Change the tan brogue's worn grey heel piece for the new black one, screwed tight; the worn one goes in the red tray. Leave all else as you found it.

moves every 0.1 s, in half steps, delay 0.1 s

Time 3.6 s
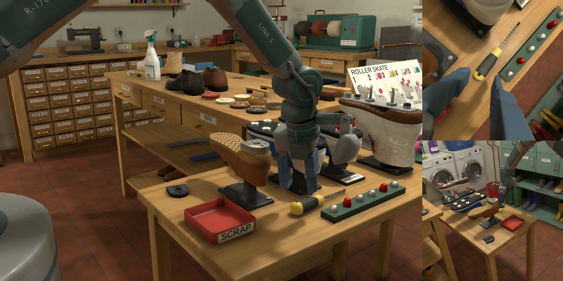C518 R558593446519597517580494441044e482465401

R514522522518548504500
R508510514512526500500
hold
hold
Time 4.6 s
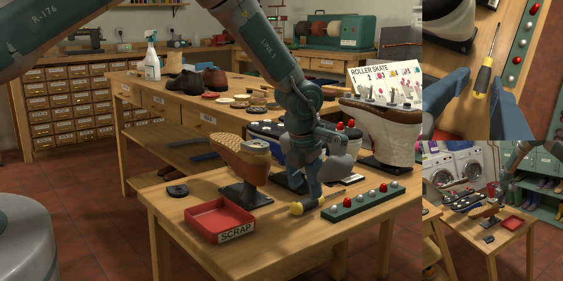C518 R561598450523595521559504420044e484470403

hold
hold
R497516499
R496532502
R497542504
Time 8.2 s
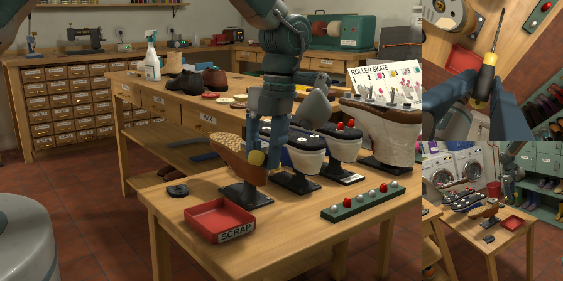C518 R529569427489599488575501434032e469449397

R428438473480476513500
R441454484489478508500
R455468493495478507500
R472482495
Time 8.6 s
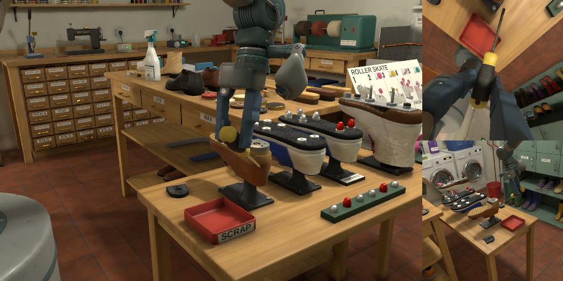C518 R515557422485595472585498448032e459441396

R487492498499494503500
hold
hold
hold
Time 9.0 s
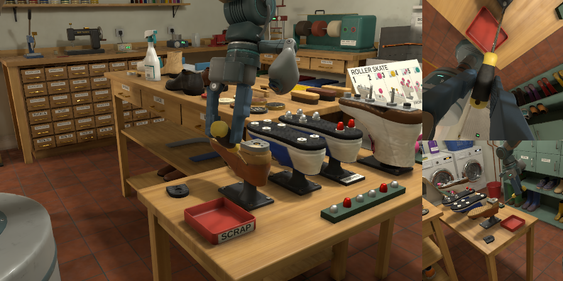C518 R512555422484594470589500454032e457440396

R512490521502500499500
R526482543505500497500
R529466562512500493500
R526454568519500489500
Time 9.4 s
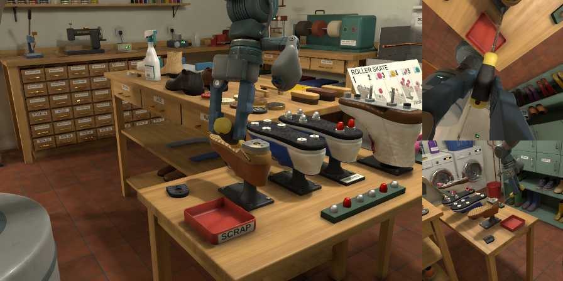C518 R515553426485595472589500454032e458441398

R524448573525500487500
R526454577526500486500
R532464580528500485500
R533474578526502486500
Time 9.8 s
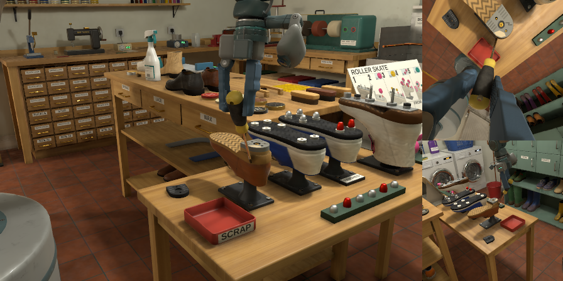C518 R520545440492598484589500454032e456440399

R531482565523502488500
R525488550519500489500
R513492527
R502494508507500496500
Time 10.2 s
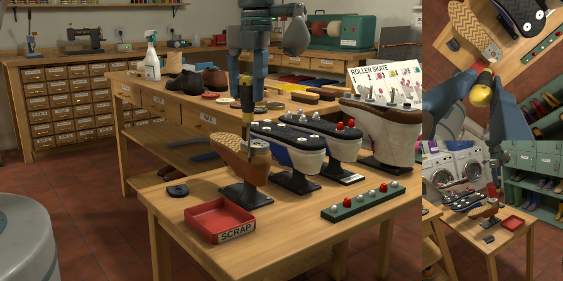C518 R527541453499600498588500453031e456442400

R494488494
R491476487
R490448485502504499500
R494426494500510500500
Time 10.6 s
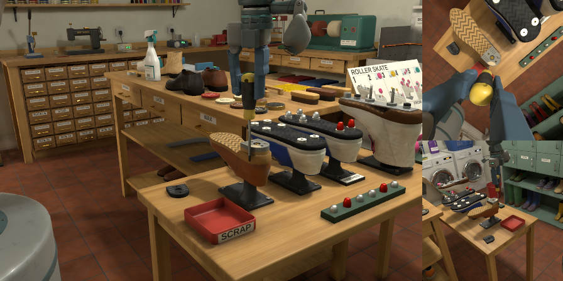C518 R527540453501600501588500453031e455440399

R505442513498512501500
R515476531498512501500
R520500541498512501500
R519500540500512500500
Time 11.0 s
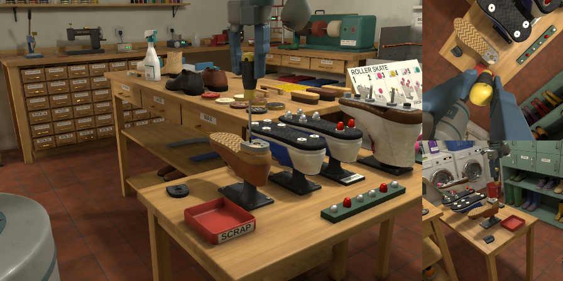C518 R528529455500600501585500447031e454440399

R511496524
hold
hold
hold
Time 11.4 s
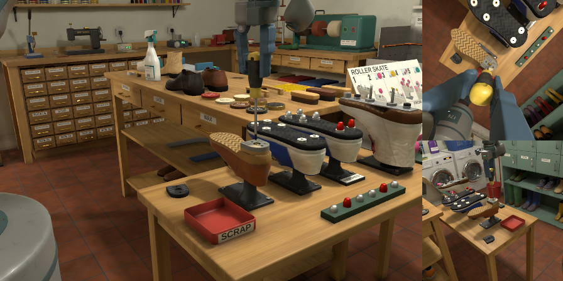C518 R531530461500600501582500442031e458443402

hold
hold
hold
R496496500498500501500
hold
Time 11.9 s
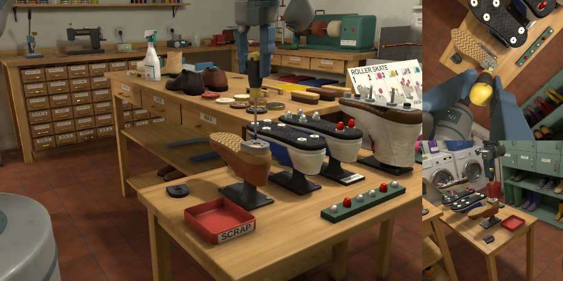C518 R531530461500600501582500442031e458443402

hold
hold
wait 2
R502502499
R506510499
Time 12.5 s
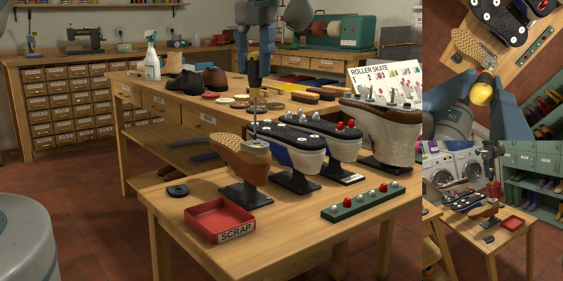C518 R531530461500600500582500442031e458444403

R504514500
R500514500
R497512499
R497510499499492498500
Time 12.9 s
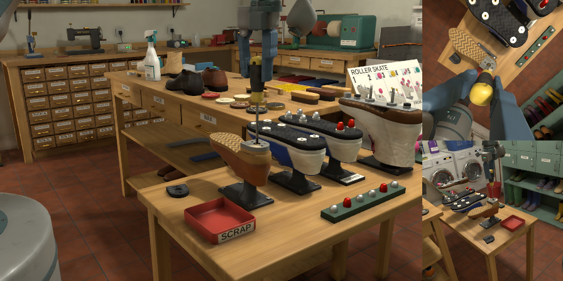C518 R532533461500600500582500442031e459445403

R501512506499452498500
R503512514499406498500
R502512520499380498500
R497512520499374498500
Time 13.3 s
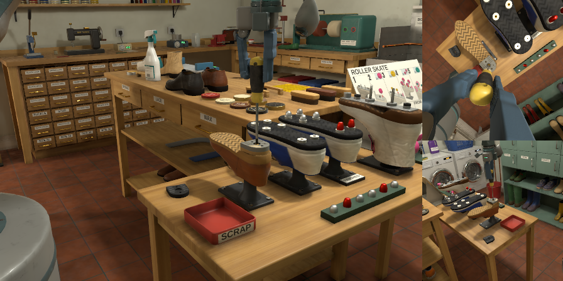C518 R533533462500600500596500471031e460446405

R492512518501372497500
R488512516502372499500
R486510512502372499500
R482510510502372499500
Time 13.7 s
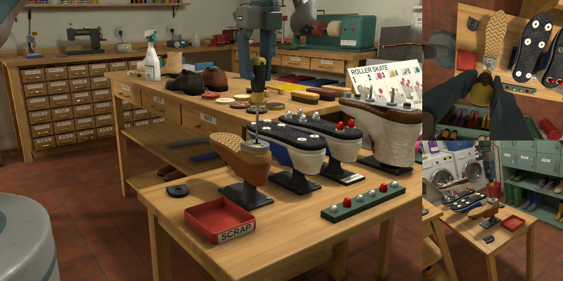C518 R532533466500600499583501555031e461448407

R481510506502372499500
R480510502502372499500
R481510499503372501500
R481510494503372501500
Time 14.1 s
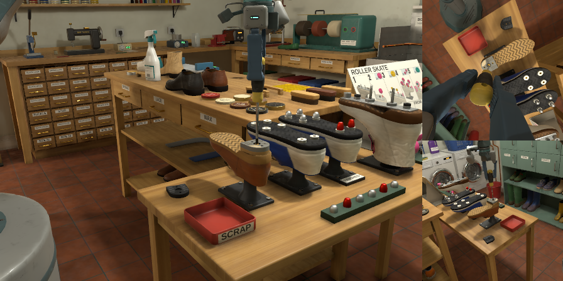C518 R529533468500600499510501600031e458446407

R482508492502374499500
R484508488500374500500
R487508484500372500500
R490508482501372502500
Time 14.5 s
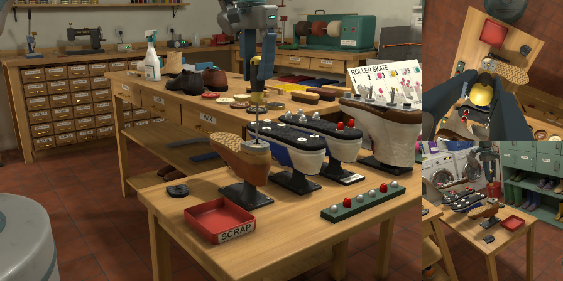C518 R525533466501600499430501571031e456444405

R494506481500372500500
R498506480498372501500
R502506483497372499500
R507506483497374499500
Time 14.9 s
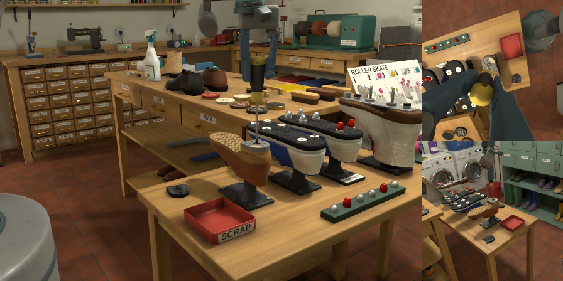C518 R525533463500600500401500490031e455442403

R509506484499374498500
R513506486499372498500
R516504491499372498500
R516504496498372496500
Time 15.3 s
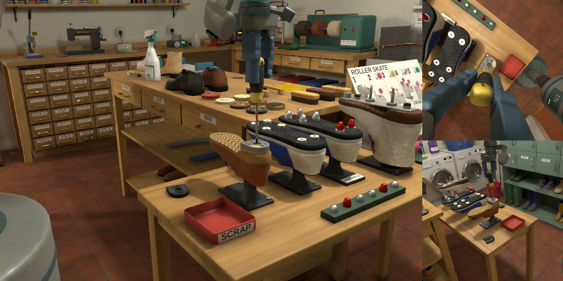C518 R527533460499600501445500417031e456442402

R515504499498374496500
R512504500500382496500
R507504501500422496500
hold
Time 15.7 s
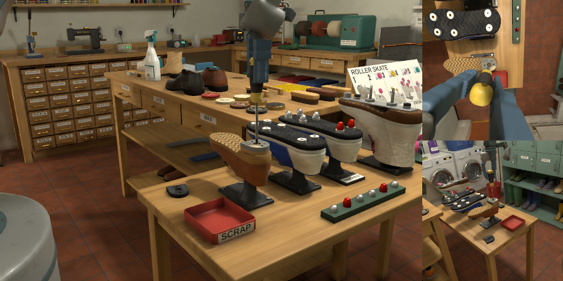C518 R530533460499600500528500404031e458443402

R500504500499494498500
hold
hold
R497504499501500497500
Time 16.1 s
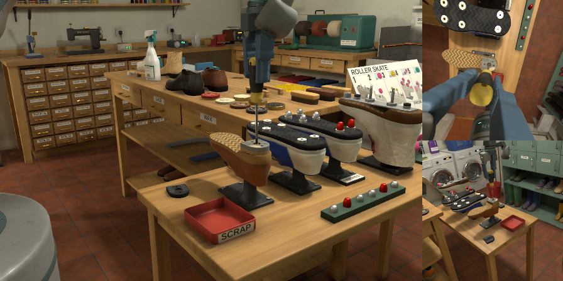C518 R531533460499600500542500409031e458444403

hold
hold
R497496499
R493488499501508497500
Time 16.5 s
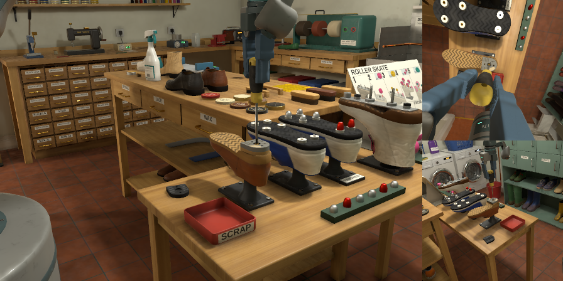C518 R530533460499600500542500409031e458444403

R487488498501548497500
R480490497502594499500
R478494498501618502500
R480496504501622502500
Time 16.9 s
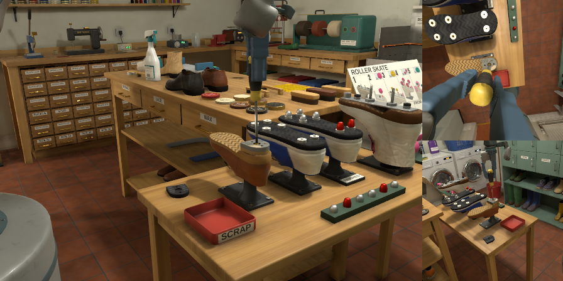C518 R528532459500600500500500400031e456442402

R482496510501622502500
R483498511501624502500
R486496512501624502500
R490498515501624502500
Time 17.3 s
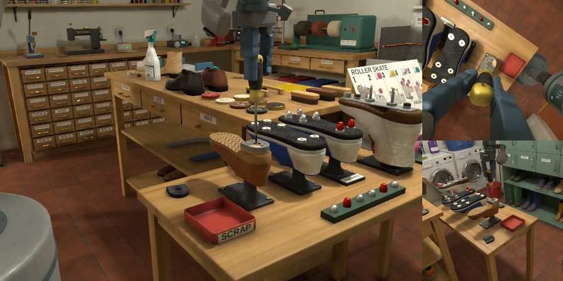C518 R525532461500600500424500435031e454441402

R493496517500624500500
R498498517500624500500
R500496516500624500500
R503496514503624501500
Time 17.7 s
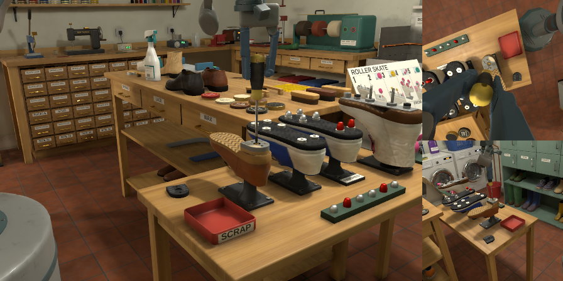C518 R525532465500600499401500517031e455442404

R508496511502624499500
R511498508502624499500
R513498507502624499500
R514496504502624499500
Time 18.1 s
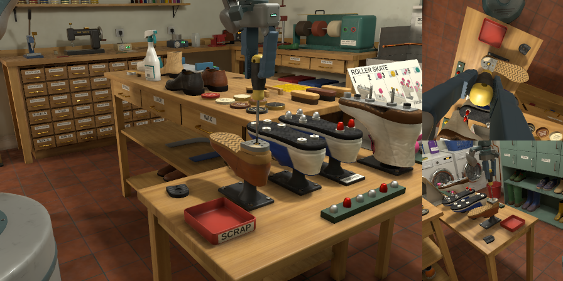C518 R527532467500600500449500586031e457444406

R513496500500624500500
R514496497500624500500
R514498492500624500500
R512496489502624499500
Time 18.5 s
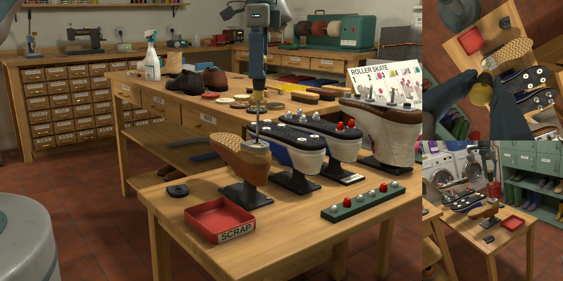C518 R530532467500600500533500594031e459446406

R508496486500624500500
R506496485500616500500
R501496490500576500500
hold
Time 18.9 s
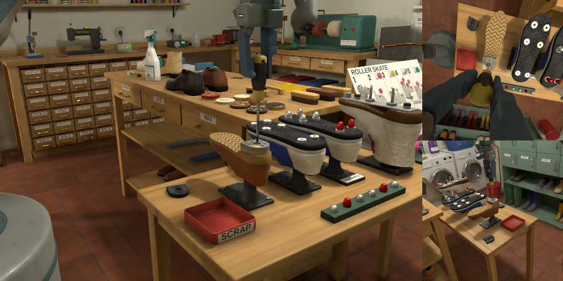C518 R533532465500600500592500539031e460447406

hold
R497498499500500500500
R497498499
R496502497
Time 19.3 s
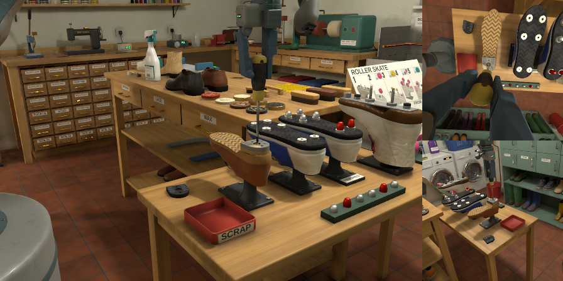C518 R533532465500600500594500534031e460446405

R494508497
R491510500500474500500
R489506508499428498500
R484502513499392498500
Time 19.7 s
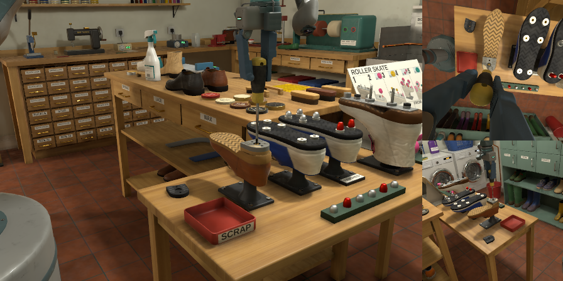C518 R532533465500600501589500545031e460446405

R483504514498378501500
R481504508499374503500
R480502504501374502500
R479502500501374502500
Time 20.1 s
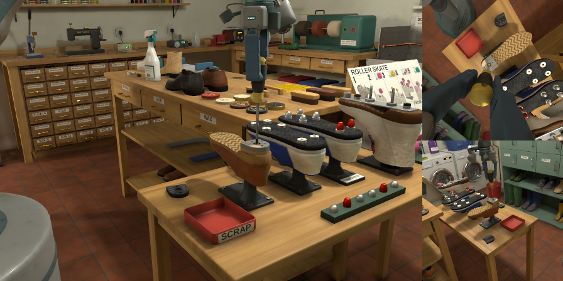C518 R529533467501600499526500597031e459446407

R480502497501374502500
R481502494499374503500
R482502492500376500500
R484502488500376500500
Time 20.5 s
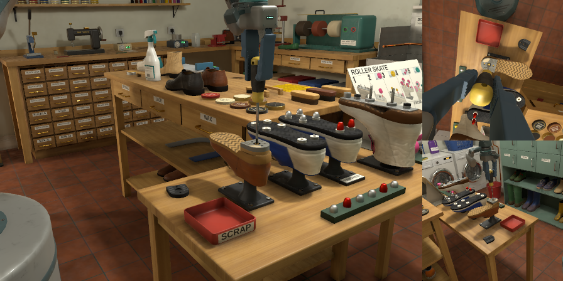C518 R526533466500600500442501582031e457444406

R487502484499374503500
R491502484499374503500
R493502483498374501500
R498502483498376501500
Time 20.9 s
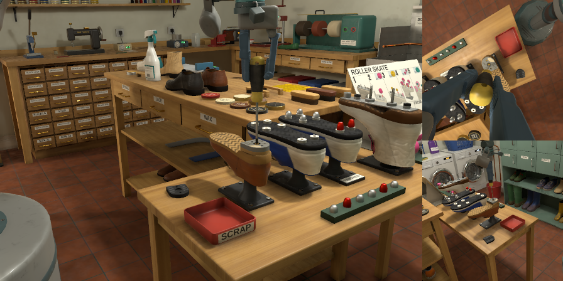C518 R525533464500600500400500509031e455442404

R500502484498376501500
R505502484498374501500
R506502485500374500500
R509502488500374500500
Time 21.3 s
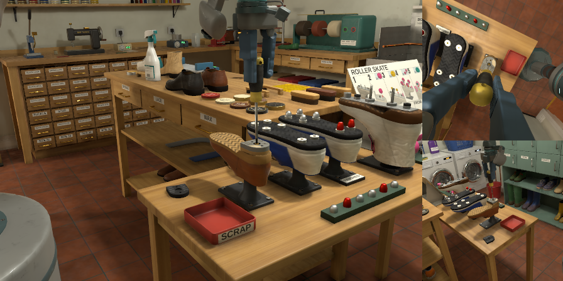C518 R526533461500600500429500429031e455441402

R512502493500376500500
R512502498497374499500
R512502500499374498500
R507502501499400498500
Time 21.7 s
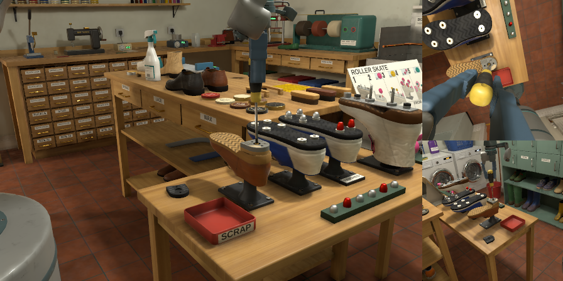C518 R529533459500600500509500400031e456442402

R500502500500448500500
R497502499500484500500
hold
hold
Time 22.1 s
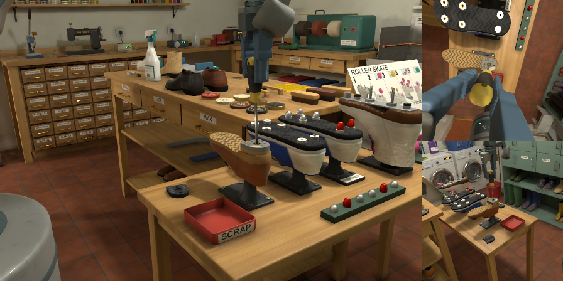C518 R530533460501600500542500409031e457443402

R495494498
R494488497500508500500
R487488498500548500500
R483492498501594502500
R480496502501618502500
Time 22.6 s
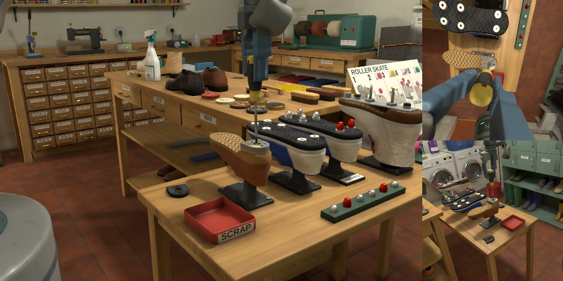C518 R529531459500600500530500405031e456442402

R480496504501622502500
R481496508500624500500
R483496511500624500500
R487498514501624502500
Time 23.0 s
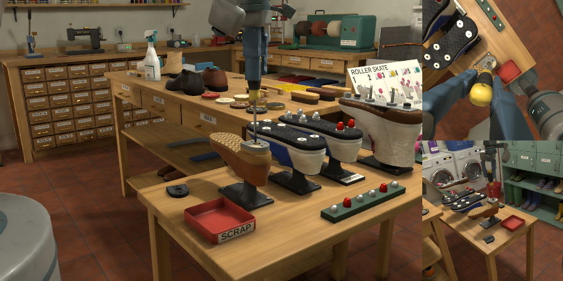C518 R526531460500600500449500414031e454441402

R492498514503624501500
R494498515503624501500
R497496515500624500500
R500496516500624500500
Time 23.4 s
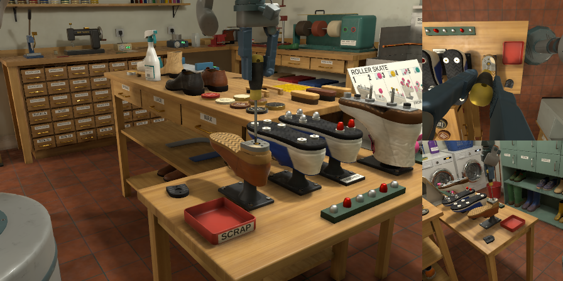C518 R524531463500600500401500484031e454441403

R504496516500624500500
R509496513502624499500
R512496509502624499500
R514498504502624499500
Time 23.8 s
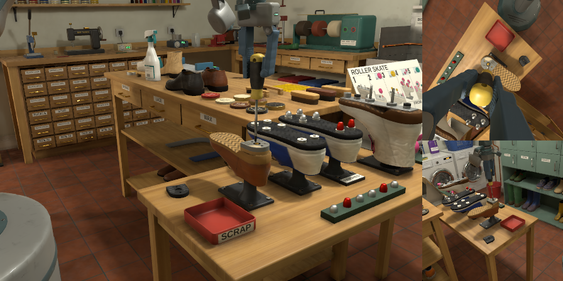C518 R525531467499600499424500565031e456444405

R514496501502624499500
R513496500502624499500
R514496497500624500500
R511498492500624500500
